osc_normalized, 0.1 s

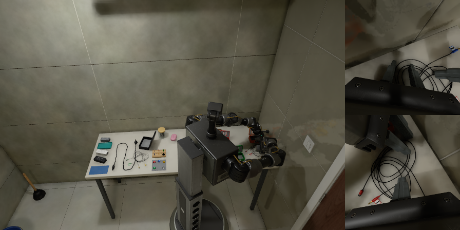R 656 26 815, 30 34 -89, 75 -66 0, 0. L 744 78 815, 25 -46 -86, -88 -48 0, 34. Base. Camera -630 -816 2318, 35 71 -61, 88 -47 -4

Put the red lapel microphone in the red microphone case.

[0.000, 0.000, 0.000, 0.000, 0.000, 0.000, 1.00, -0.003, 0.006, 0.000, 0.000, 0.000, 0.000, 0.39, 0.000, 0.000, 0.000]
